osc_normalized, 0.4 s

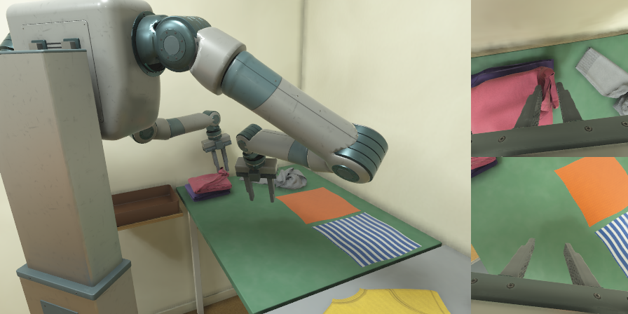R 387 -317 922, 40 0 -92, 7 -100 3, 61. L 724 -21 862, 13 -13 -98, 68 -71 18, 30. Base. Camera -560 -602 1414, 88 35 -33, 36 -93 -3

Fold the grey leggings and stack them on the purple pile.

[0.000, 0.000, 0.000, 0.000, 0.000, 0.000, 0.05, 0.049, -0.082, -0.009, -0.059, -0.063, 0.000, 0.52, 0.000, 0.000, 0.000]
